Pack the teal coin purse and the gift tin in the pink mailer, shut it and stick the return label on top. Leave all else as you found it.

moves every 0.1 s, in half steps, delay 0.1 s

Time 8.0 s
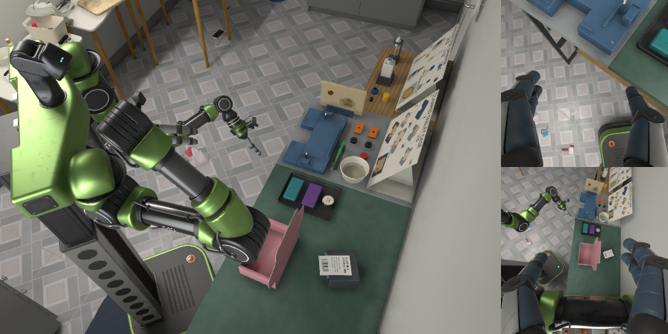C554 R435679404531579553595477479106t500437646i512561647m488561647e478702355 L476847543553583517513512402126t500573646i512428647m488428647e372805504

R485538507479464526500t500511500i500489500m500489500 L467464496496486501500
R487538504479462524500t500512500i500488500m500488500 L462458494494484502500
R489536504476462523500t500512500i500488500m500488500 L460454494494484500500
R491536503476460523500t500512500i500488500m500488500 L458454493494484500500
R492534503475460521500t500504500i500497500m500497500 L460456494494484500500
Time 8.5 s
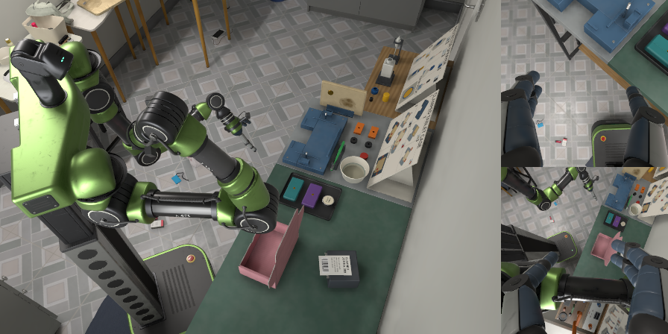C554 R432687405502590544599494508072t500455645i512544646m488544646e484713379 L469839542550584520524508403126t500573646i512428647m488428647e367806500

R495534504475460519500t500514498i500489499m500489499 L462460494494486502500
R497534503474460517500t500503500i500498500m500498500 L466464494496486501500
R499534504473460515500t500513498i500490499m500490499 L471468495496488501500
R500532506473460515500t500497501i500501501m500501501 L476474498496490499500
R502532506475458513500 L482480498
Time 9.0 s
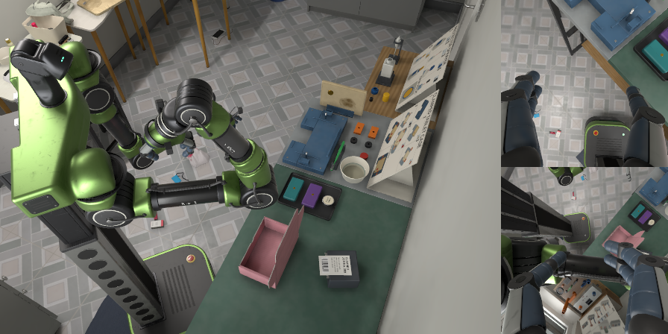C554 R432695405480595524592511537052t500466644i512535646m488535646e483726403 L463832541547585522533505406126t500573646i512428647m488428647e362807497

R503532508475458513500 L485486499498496501500
R504532507474458511500t500497500i500502500m500502500 L491490499
R507532508474458511500 L494494500500498500500
R510532509473458509500 L497496499
R510532511473458509500
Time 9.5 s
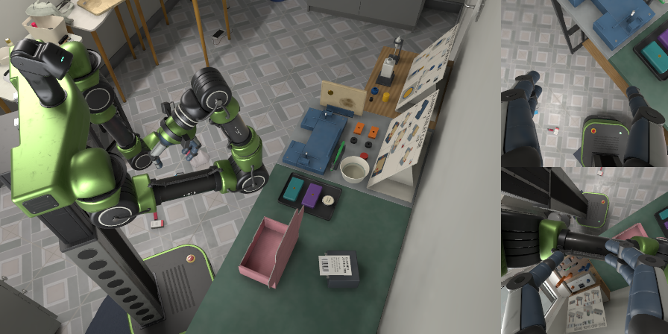C554 R433702407468595498576527559062t500460645i512539647m488539647e474739423 L461830541547586522535504407126t500573646i512428647m488428647e361807497

R510530511475458506500
R511530513475458506500
R513530513475456506500
R513532515474456505500
R514532516474456505500
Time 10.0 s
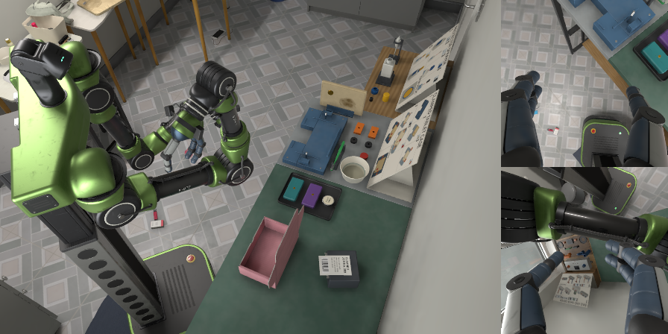C554 R436708409468590470553543573062t500460645i512539647m488539647e460751437 L461830541547586522535504407126t500573646i512428647m488428647e361807497

R516532516474458505500
R516532518474458505500
R516532518474456505500
R517532520475456502500
R518532521475456502500
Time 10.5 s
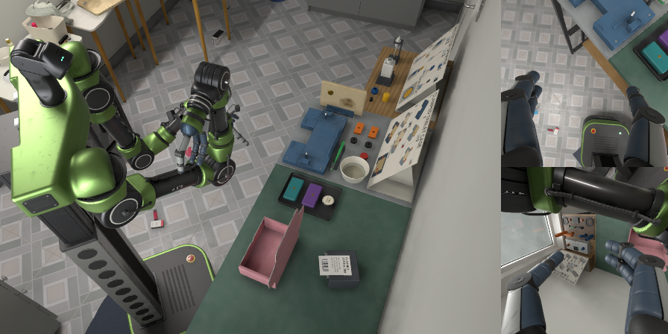C554 R440715413479581445527559576062t500460645i512539647m488539647e445765444 L461830541547586522535504407126t500573646i512428647m488428647e361807497

R520532521475456502500
R520532523473456503500
R520532523473456503500
R520532523473458501500
R523532524473458501500
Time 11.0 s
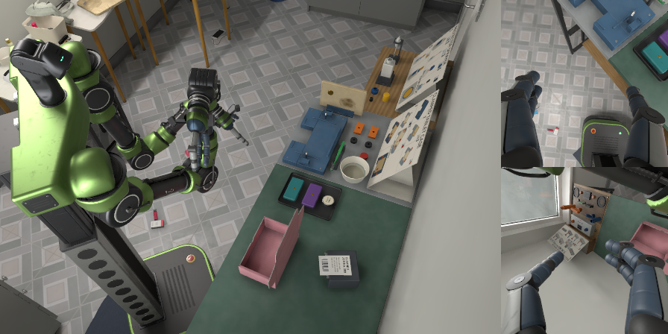C554 R445721418499568426503574568062t500460645i512539647m488539647e429777445 L461830541547586522535504407126t500573646i512428647m488428647e361807497

R523532524473458501500
R525532525473458503500
R525532525473458503500
R527534525473458501500
R527534525473456501500
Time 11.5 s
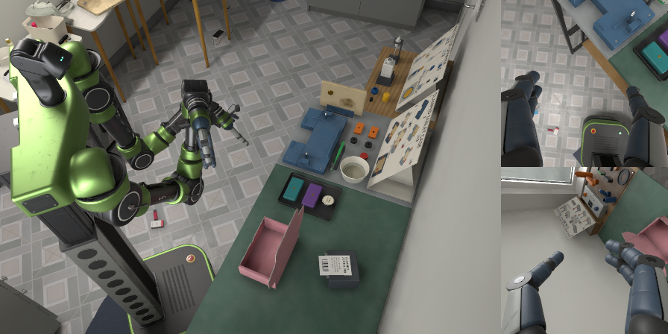C554 R452728423522552417484586549062t500460645i512539647m488539647e416788438 L461830541547586522535504407126t500573646i512428647m488428647e362807497

R530534526473458501500
R530534526473458501500
R532534527471458501500
R534534526471458501500
R534534526470458499500
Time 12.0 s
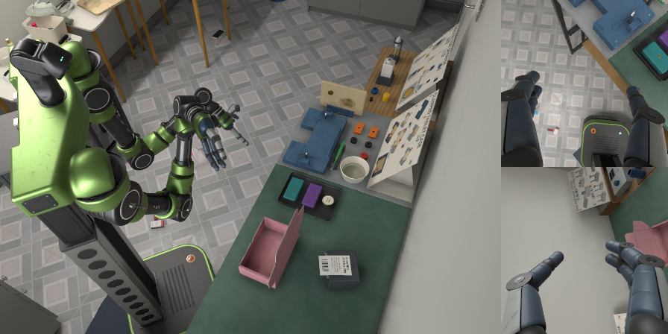C554 R459735430547534419472593523062t500460645i512539647m488539647e407797427 L461830541547586522535504407126t500573646i512428647m488428647e362807497

R536536526470460499500
R536536526468460500500
R538538525469460502500
R540538525469460502500
R541538522469460502500
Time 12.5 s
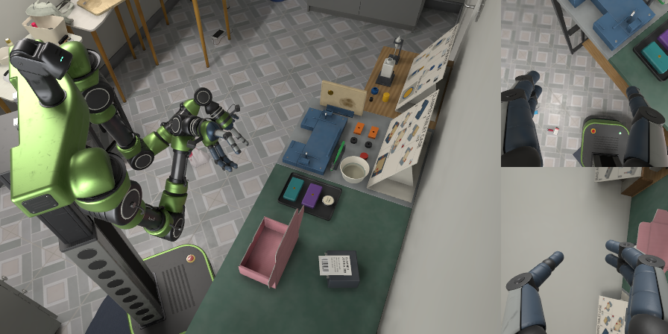C554 R468742436569517430469595493062t500460645i512539647m488539647e400804412 L461830541547586522535504407126t500573646i512428647m488428647e362807497

R541540522467460503500
R541542522467460503500
R542544519467462503500
R542544518467462503500
R541546516468462505500
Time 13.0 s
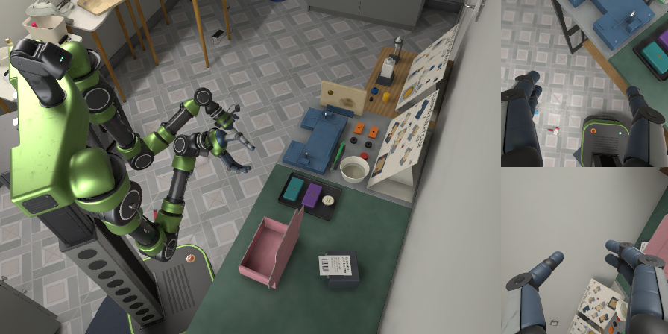C554 R478751442586504449474589462062t500460645i512539647m488539647e394808395 L461830541547586522535504407126t500573646i512428647m488428647e362807497

R541548514466462505500
R538548513466462505500
R537550511466462505500
R534550507468460505500
R534550506468460505500
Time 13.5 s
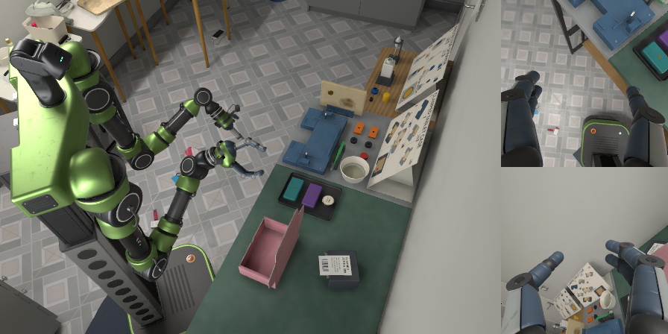C554 R487761446597497474485575436062t500460645i512539647m488539647e387808381 L461830541547586522535504407126t500573646i512428647m488428647e362807497

R529550505468460505500
R525548504468462505500
R518542502472468503500
R511532501478474503500
R507524502484478501500
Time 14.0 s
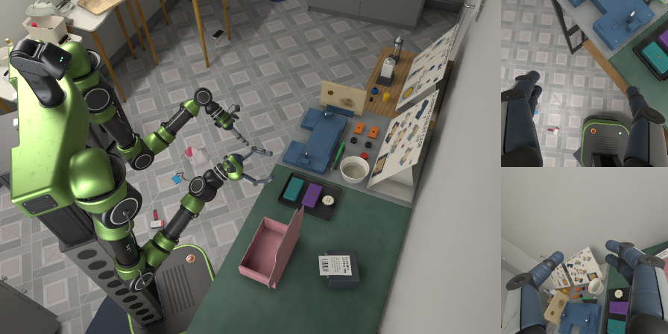C554 R492770447600497500502559419062t500460645i512539647m488539647e378806374 L461830541547586522535504407126t500573646i512428647m488428647e362807497

R507522502485480501500
R509528503479476501500
R509536503475470502500
R509544503470464504500
R508546506470462504500
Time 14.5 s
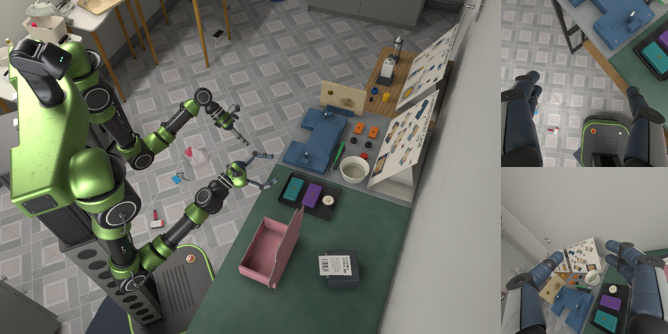C554 R494777449598499519517546413062t500460645i512539647m488539647e374806375 L461830541547586522535504407126t500573646i512428647m488428647e362807497

R507544508469460502500
R508542510469460502500
R508542510469458502500
R510542509470458504500
R510540509470458504500
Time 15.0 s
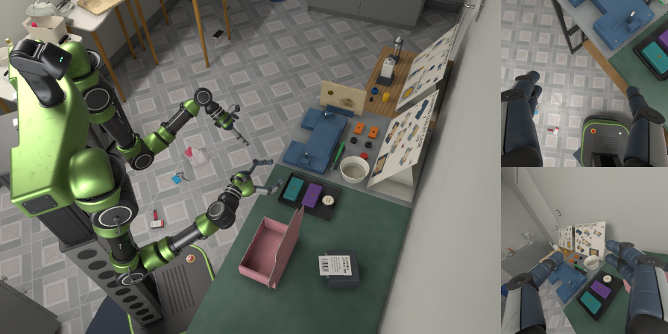C554 R496786452588508546543526414062t500460645i512539647m488539647e376807381 L461830541547586522535504407126t500573646i512428647m488428647e362807497

R512538511468460505500
R514536510468460505500
R516532511468460505500
R521526512468462506500
R523522513467462507500
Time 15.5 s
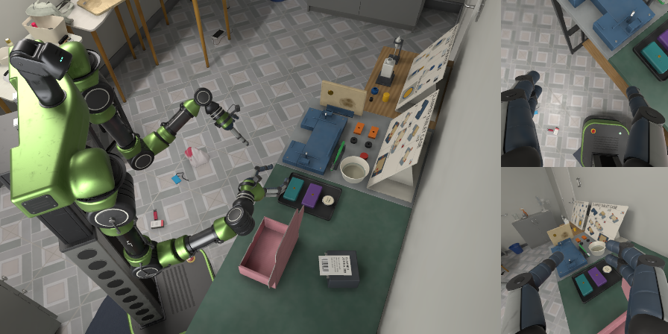C554 R499794455571523566566509425062t500460645i512539647m488539647e390808386 L461830541547586522535504407126t500573646i512428647m488428647e362807497

R522516514468466506500
R521510512475470506500
R514504510482480504500
hold
hold
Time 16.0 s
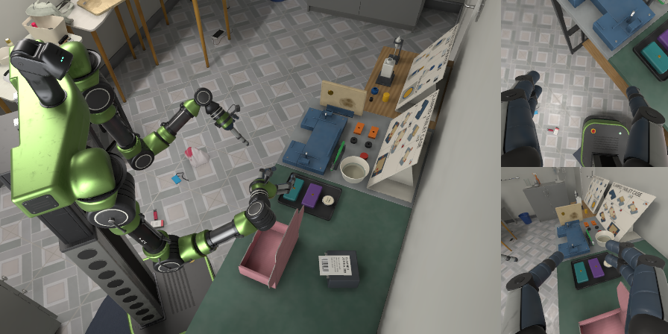C554 R503797457557537573579500439062t500460645i512539647m488539647e406807389 L461830541547586522535504407126t500573646i512428647m488428647e362807497

hold
hold
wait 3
R496498499
hold
hold
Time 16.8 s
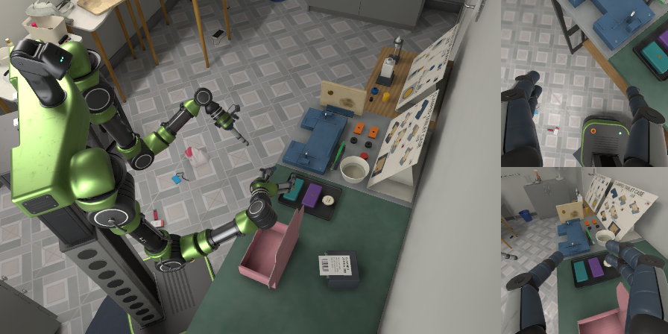C554 R503797458557537573579500439062t500460645i512539647m488539647e406807390 L461830541547586522535504407126t500573646i512428647m488428647e362807497

hold
hold
B500501498
B500504492
B500509481
B500514469
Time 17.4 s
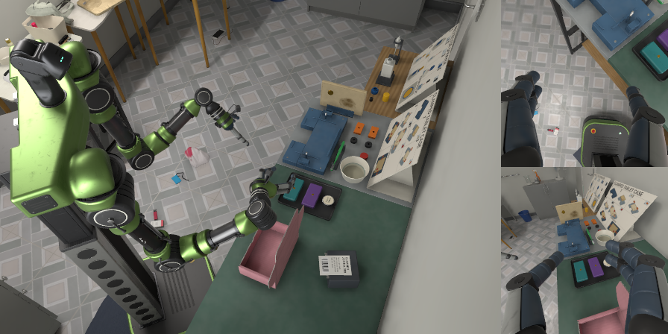C554 R503797456558537572578500437062t500460645i512539647m488539647e404807390 L462830540547586521534505406126t500573646i512428647m488428647e363807498

B500518459
B500523450
B500527441
B500530434
B500532429
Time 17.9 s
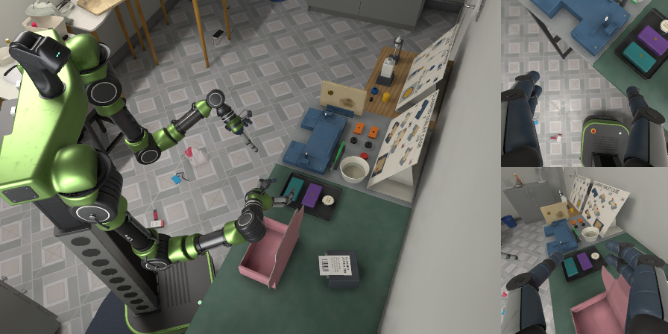C554 R501797439570537560565500424062t500460645i512539647m488539647e391807393 L477830529550585512516505401126t500573646i512428647m488428647e372807507

L498500501 B501534424
B501536422
B501536422
B501535423
R498498501 B501533425
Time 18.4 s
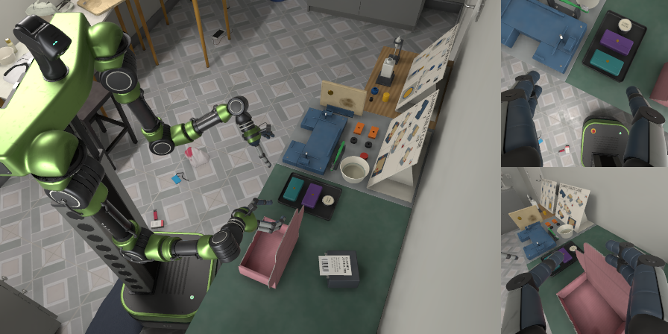C554 R492797415585537538541500409062t500460645i512539647m488539647e373807402 L495830508552586497487504401126t500573646i512428647m488428647e388807517

B501531430
B500529437
B500526444
B500521453
B500517463
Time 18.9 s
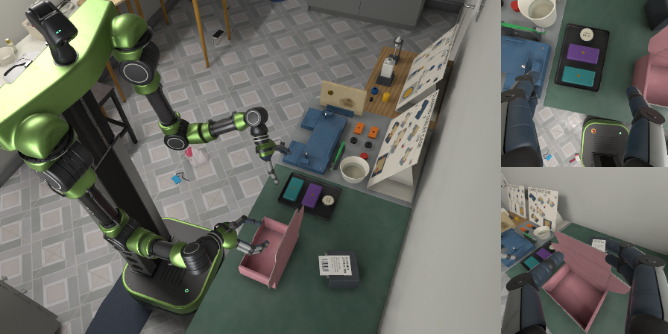C554 R480797397591537516518500402062t500460645i512539647m488539647e362807412 L505830487549586485463504407126t500573646i512428647m488428647e403807521

B500512473
B500507484
hold
hold
hold
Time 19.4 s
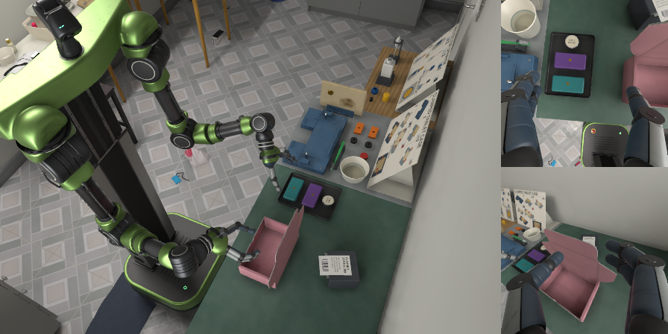C554 R476797392592537510511500401062t500460645i512539647m488539647e360807415 L507830480548586481457504410126t500573646i512428647m488428647e406807521

hold
hold
R499500503 L503514508
R497502503 L505532515
L509556527
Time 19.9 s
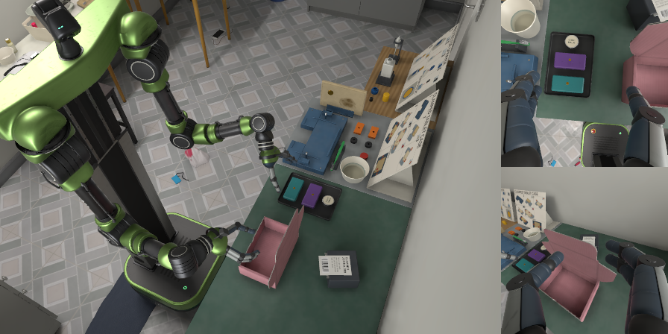C554 R476797392592537510511500401062t500460645i512539647m488539647e359807415 L507831481548586481457504410126t500573646i512428647m488428647e406807521

L514574535
L516590541
L517596545
L517594545
L516584541
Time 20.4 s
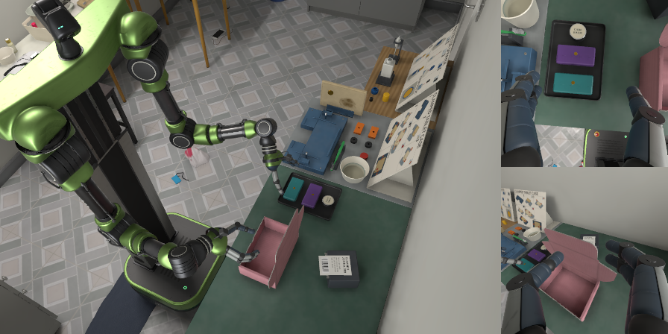C554 R476797392592537510511500401062t500460645i512539647m488539647e359807415 L510848488548586481457504410126t500573646i512428647m488428647e405807522

L511566532
L508548523
L503526514
L500512506
hold
